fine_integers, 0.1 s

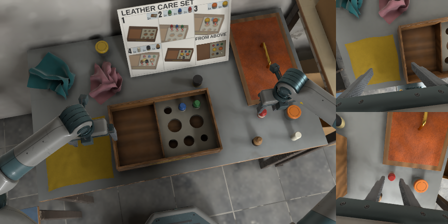R 578 -398 82, 0 0 -100, 0 -100 0, 48. L 549 250 134, 0 0 -100, 0 -100 0, 128. Base. Camera 265 48 1264, 29 -6 -95, -17 -99 1
57754,-39831,8242,31415,-1,30,4846,54937,24974,13435,-31410,-8,33,12800,0,0,0

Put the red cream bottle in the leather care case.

57776,-39651,6290,31414,3,29,4546,54926,24982,13435,-31415,-7,18,12800,0,0,0
